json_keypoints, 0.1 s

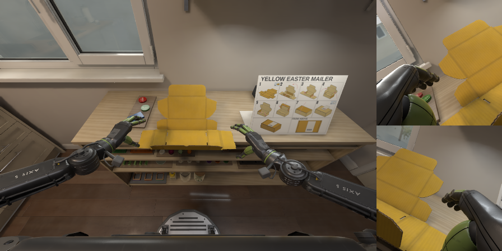R 421 -215 923, 48 46 -75, 80 12 59, 96, tips 16 -20 119, 21 114 119, 4 115 121, -12 115 117, -28 112 97. L 450 218 953, 52 -33 -79, -79 17 -59, 96, tips 15 11 123, 21 -104 125, 4 -105 125, -12 -105 122, -27 -101 104. Base. Head 0 49. Camera 99 0 1402, 66 0 -75, 0 -100 0
{"right": {"points": [363.3, -270.2, 1012.9, 374.4, -221.8, 889.2, 467.2, -207.7, 957.5], "thumb": [15.5, -19.8, 118.6], "index": [21.3, 113.9, 119.2], "middle": [4.4, 114.7, 121.0], "ring": [-12.1, 114.7, 117.4], "little": [-28.3, 112.2, 96.7]}, "left": {"points": [387.7, 257.8, 1048.0, 404.5, 228.1, 919.1, 495.8, 208.2, 987.8], "thumb": [14.9, 11.1, 123.3], "index": [21.2, -104.2, 124.8], "middle": [3.6, -105.3, 124.9], "ring": [-12.3, -105.4, 122.0], "little": [-27.3, -100.6, 104.2]}, "base": [0.0, 0.0, 0.000], "head": [-0.001, 0.848]}

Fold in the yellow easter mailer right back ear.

{"right": {"points": [383.8, -273.7, 1022.4, 380.8, -225.2, 898.3, 479.3, -207.7, 956.9], "thumb": [15.3, -19.9, 118.5], "middle": [4.4, 114.8, 121.0], "ring": [-12.2, 114.2, 117.3], "little": [-28.2, 112.0, 96.6]}, "left": {"points": [410.9, 252.9, 1064.3, 413.5, 226.3, 933.8, 511.0, 202.8, 992.0], "index": [21.2, -104.9, 124.8], "ring": [-12.3, -104.9, 122.0], "little": [-28.0, -103.7, 102.4]}, "base": [0.0, -0.1, 0.000]}
